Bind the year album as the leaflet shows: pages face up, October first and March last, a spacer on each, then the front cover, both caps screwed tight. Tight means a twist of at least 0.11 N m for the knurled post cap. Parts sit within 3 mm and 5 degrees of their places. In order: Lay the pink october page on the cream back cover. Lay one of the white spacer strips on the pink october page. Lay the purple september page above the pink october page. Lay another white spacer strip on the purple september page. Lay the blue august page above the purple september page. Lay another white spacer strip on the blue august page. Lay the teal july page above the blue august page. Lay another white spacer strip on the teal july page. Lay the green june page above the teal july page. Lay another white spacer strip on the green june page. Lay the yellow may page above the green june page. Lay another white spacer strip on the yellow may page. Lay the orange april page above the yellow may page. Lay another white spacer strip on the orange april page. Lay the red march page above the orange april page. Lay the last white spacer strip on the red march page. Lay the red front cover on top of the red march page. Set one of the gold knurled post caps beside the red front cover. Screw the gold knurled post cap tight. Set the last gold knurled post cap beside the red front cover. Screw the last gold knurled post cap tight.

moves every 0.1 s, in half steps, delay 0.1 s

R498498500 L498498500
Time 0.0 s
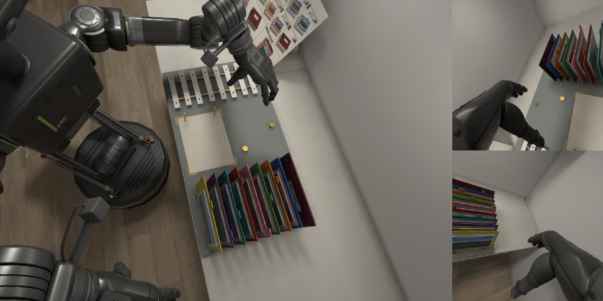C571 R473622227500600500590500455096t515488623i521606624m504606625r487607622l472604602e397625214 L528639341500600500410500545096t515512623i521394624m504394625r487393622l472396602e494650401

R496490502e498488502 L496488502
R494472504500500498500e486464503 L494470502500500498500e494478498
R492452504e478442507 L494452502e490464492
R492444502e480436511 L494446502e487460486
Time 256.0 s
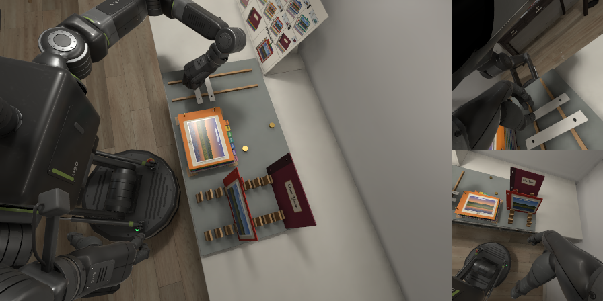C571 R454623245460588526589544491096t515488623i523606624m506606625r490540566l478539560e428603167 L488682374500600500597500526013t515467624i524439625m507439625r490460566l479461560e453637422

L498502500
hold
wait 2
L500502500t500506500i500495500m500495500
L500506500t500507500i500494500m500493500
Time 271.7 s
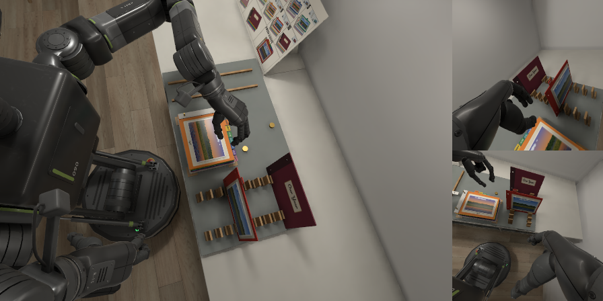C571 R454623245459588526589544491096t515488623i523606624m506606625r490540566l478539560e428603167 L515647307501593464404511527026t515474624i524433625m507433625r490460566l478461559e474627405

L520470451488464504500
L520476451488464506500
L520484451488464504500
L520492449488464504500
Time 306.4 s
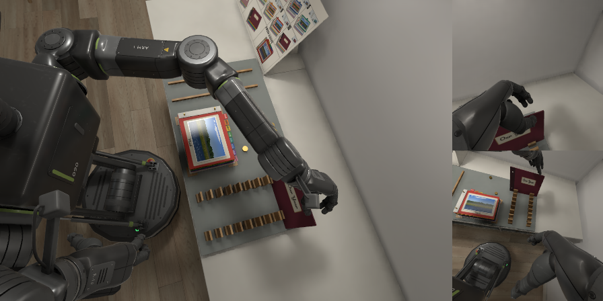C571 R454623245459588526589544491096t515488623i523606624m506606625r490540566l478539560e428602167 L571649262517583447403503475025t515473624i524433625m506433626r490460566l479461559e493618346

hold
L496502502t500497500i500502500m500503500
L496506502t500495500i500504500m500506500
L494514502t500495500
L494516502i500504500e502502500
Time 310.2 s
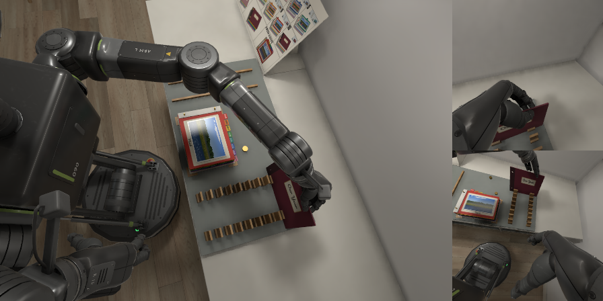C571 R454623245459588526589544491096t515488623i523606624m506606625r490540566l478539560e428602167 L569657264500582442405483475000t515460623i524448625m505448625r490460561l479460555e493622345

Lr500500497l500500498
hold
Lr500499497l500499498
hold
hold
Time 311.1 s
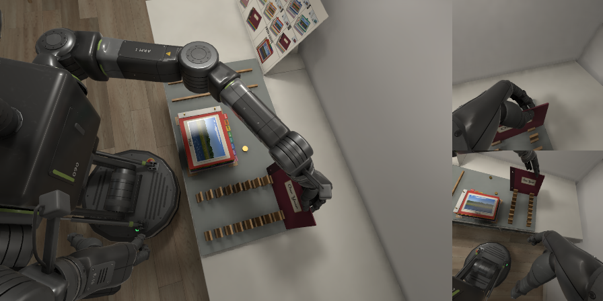C571 R454623245459588526589544491096t515488623i523606624m506606625r490540566l478539560e428602167 L570656264500582442405482475000t515460623i524448625m505448625r490458557l478458552e493621345

L503438522
L499432538e499462520
L494434556500500502500
L487444569498500508500
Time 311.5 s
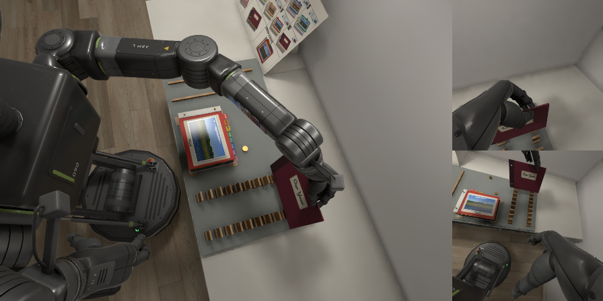C571 R454623245459588526589544491096t515488623i523606624m506606625r490540566l478539560e428602167 L571644269500582442405483475000t515460623i524448625m505447625r490457556l478458551e492614349

L483458573497500516500
L479470567495502522500
L476482557493502528500
L474492549491502534500
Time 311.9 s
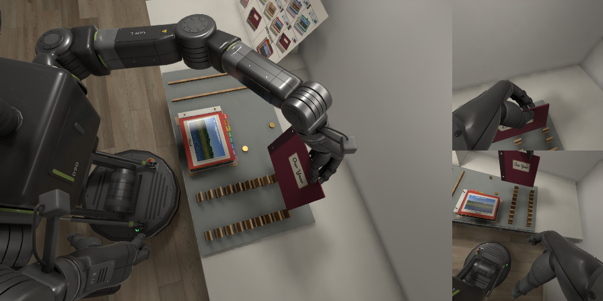C571 R454623245459588526589544491096t515488623i523606624m506606625r490540566l478539560e428603167 L567636283490579440408471476000t515460623i524448625m505447625r490457556l478458551e492613359

L472500545489502538500
L470506543490502540500
L468512543492502540500
L466518541491502538500
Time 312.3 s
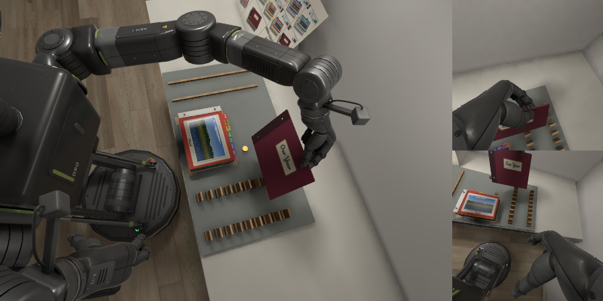C571 R454623245459588526589544491096t515488623i523606624m506606625r490540566l478539560e428603167 L560637291470569435419445480000t514460623i524448625m505447625r490457556l478458551e492614361

L464524541489502538500
L462528541489502538500
L458530542490502540500
L453532538492502540500e497526524
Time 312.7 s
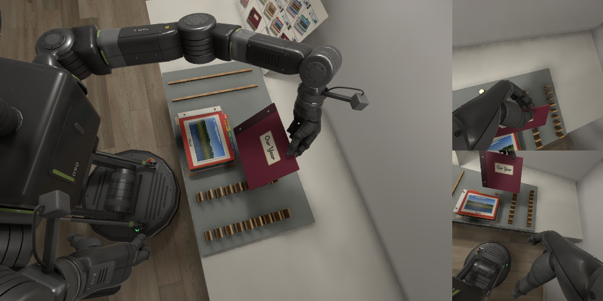C571 R454623245459588526589544491096t515488623i523606624m506606625r490540566l478539560e428603167 L553642299452554431436424485000t514460623i524449625m505447625r490457556l478458551e492620365

L449536538492502540500e493530532
L447538538489502538500t504480492m500511494
L445540538489502538500
L441544536490502540500
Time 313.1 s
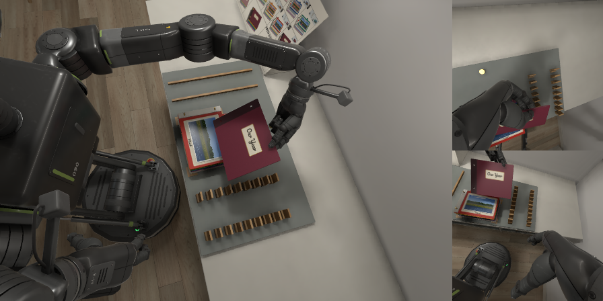C571 R454623245460588526589544491096t515488623i523606624m506606625r490540566l478539560e428603167 L542648306439534428460409491000t514460623i524449625m506447625r490457556l478458551e491627373

L437550534492502540500
L433552533491502538500
L433552529491502536500
L439548526491502534500
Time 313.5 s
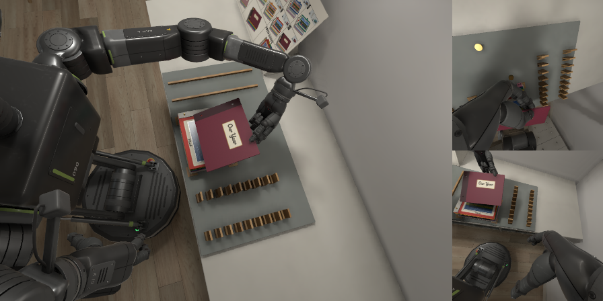C571 R454623245459588526589544491096t515488623i523606624m506606625r490540566l478539560e428603167 L529658313432511427486401498000t514460624i524449625m507446625r490457556l478458551e486640383

L451536520493502526500t504480492i498507497m498512493
L465524515495500518500
L478514509496500512500
hold
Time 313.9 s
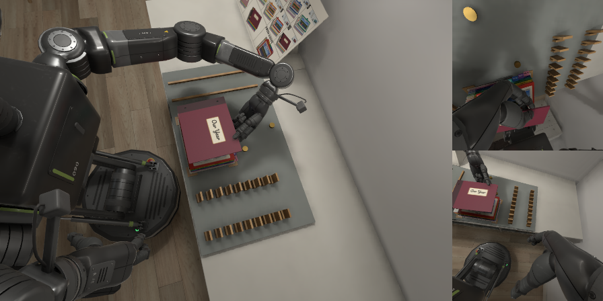C571 R454623245459588526589544491096t515488623i523606624m506606625r490540566l478539560e428603167 L520665317432496427503400503000t514461624i524449625m504447625r490457556l478458551e483646388

hold
hold
hold
hold
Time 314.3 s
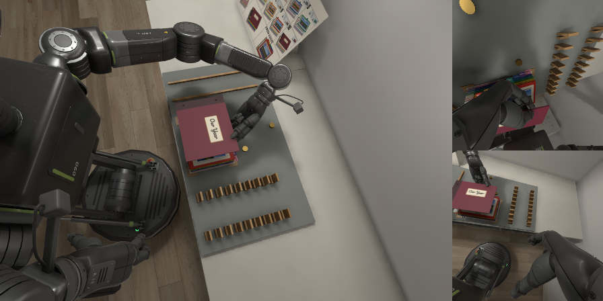C571 R454623245459588526589544491096t515488623i523606624m506606625r490540566l478539560e428603167 L520665317431495427504400503000t514461624i524449625m504447625r490457556l478458551e483647387

L498498500
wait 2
L498506500498500500500
L498512500496498500500
L498520500496498502500e496508502
L498524500496496502500
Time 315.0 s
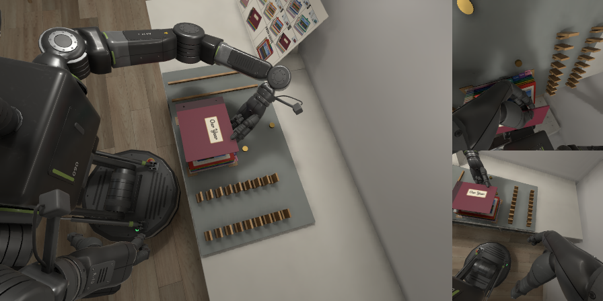C571 R454623245459588526589544491096t515488623i523606624m506606625r490540566l478539560e428603167 L520667317432494427504400505000t514461624i524449625m504447625r490457556l478458551e482648388

L500524500496496500500
L500520500496498500500
L500512502
L498506500t505479491
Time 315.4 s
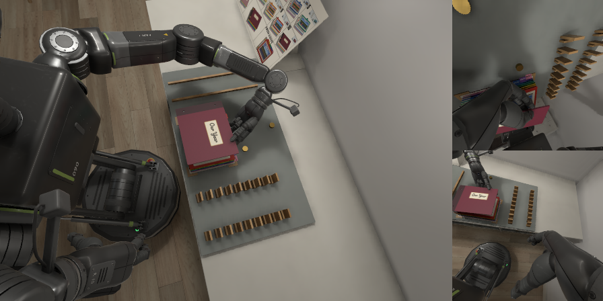C571 R454623245459588526589544491096t515488623i523606624m506606625r490540566l478539560e428603167 L520672317433491426505400508000t514461624i524449625m504447625r490457556l478458551e482650388

hold
hold
hold
hold
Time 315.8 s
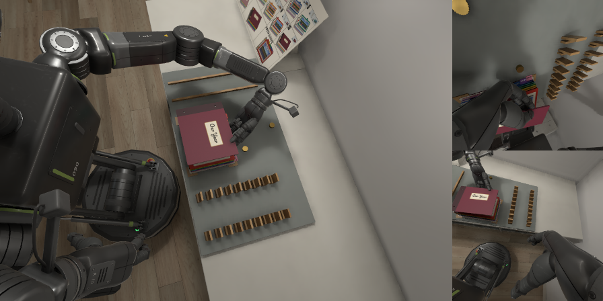C571 R454623245459588526589544491096t515488623i523606624m506606625r490540566l478539560e428603167 L520672316433491426505400508000t514461624i524449625m504447625r490457556l478458551e482650388

L498500500
hold
L498502502
L498504502
L498506502
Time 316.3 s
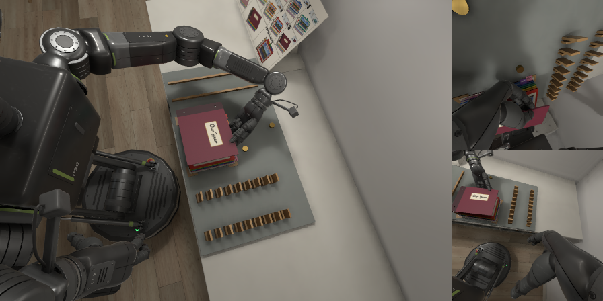C571 R454623245459588526589544491096t515488623i523606624m506606625r490540566l478539560e428603167 L520673317433491426505400508000t514461624i524449625m504447625r490457556l478458551e481651387

L498504500
L498504500
L498506500
L498506500
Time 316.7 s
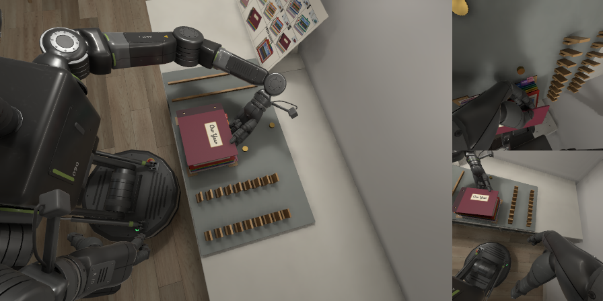C571 R454623245459588526589544491096t515488623i523606624m506606625r490540566l478539560e428603167 L520675317433491426505400508000t514461624i524449625m504447625r490457556l478458551e481651387

L498504500
L498502500
hold
hold
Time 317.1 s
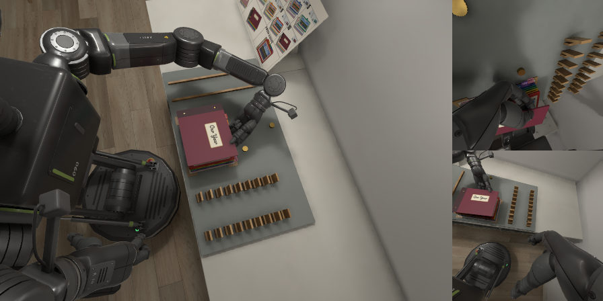C571 R454623245459588526589544491096t515488623i523606624m506606625r490540566l478539560e428603167 L520676316433491426505400508000t514461624i524449625m504447625r490457556l478458551e481652387

hold
hold
Lt503489496i499504498m501506497
Lt499500500i500501500m500501500
Lt500501500i500499500m500499500
